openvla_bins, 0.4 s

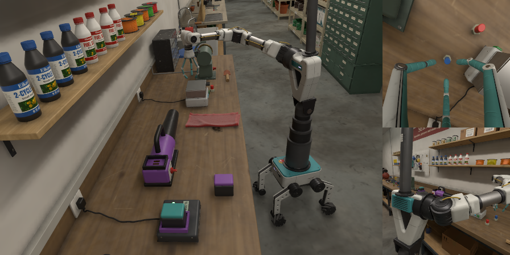R 1 -388 2024, 10 84 53, -8 54 -84, 63, tips 0 -38 199, 33 19 199, -33 19 199. Base. Camera 861, -10 -84 -53

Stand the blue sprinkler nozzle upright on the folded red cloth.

130 142 138 128 128 128 90 128 128 128 128 128 128 128 128 128 128 128 128
